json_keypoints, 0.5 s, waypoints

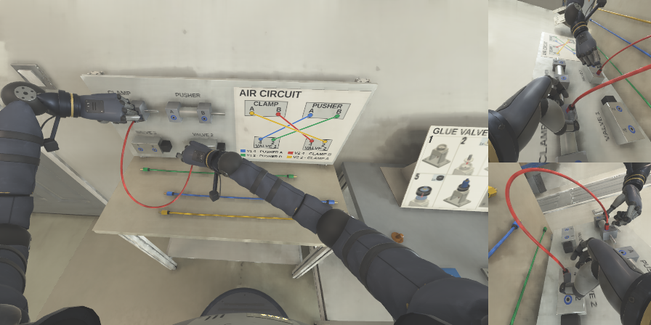R 582 192 124, 65 24 -72, 4 94 34, 18, tips 17 24 106, 17 70 107, 6 44 74, -10 40 66, -21 39 59. L 606 358 273, 64 -13 -76, 4 99 -14, 18, tips 17 -24 106, 17 -70 107, 7 -44 74, -10 -40 66, -22 -40 58. Base. Camera 128 2 652, 64 1 -77, 2 -100 0
{"right": {"points": [503.9, 163.7, 210.1, 581.5, 173.9, 117.2, 582.8, 209.9, 130.1], "thumb": [17.3, 23.6, 106.4], "index": [17.1, 70.3, 107.4], "middle": [5.8, 43.5, 73.9], "ring": [-9.7, 39.9, 65.8], "little": [-21.4, 38.7, 59.1]}, "left": {"points": [529.2, 374.0, 364.4, 606.3, 377.4, 270.5, 604.9, 339.5, 275.8], "thumb": [16.6, -23.6, 106.3], "index": [16.9, -70.3, 107.3], "middle": [6.6, -43.6, 73.7], "ring": [-9.8, -40.3, 65.6], "little": [-21.5, -39.6, 58.2]}, "base": [0.0, 0.0, 0.000]}

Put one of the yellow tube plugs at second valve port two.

{"right": {"points": [441.1, 102.5, 225.6, 516.5, 92.0, 130.9, 525.4, 127.1, 141.6], "thumb": [17.4, 24.1, 106.5], "index": [17.3, 70.0, 107.6], "middle": [5.7, 43.6, 74.2], "ring": [-9.8, 40.6, 65.1], "little": [-20.7, 39.0, 58.7]}, "left": {"points": [496.7, 379.2, 396.0, 573.8, 383.2, 302.2, 572.9, 345.7, 307.4], "thumb": [16.5, -23.8, 106.2], "index": [16.9, -69.7, 108.0], "middle": [6.6, -43.6, 73.1], "ring": [-9.9, -40.8, 64.9], "little": [-20.8, -38.6, 59.8]}, "base": [0.1, 0.0, 0.000]}
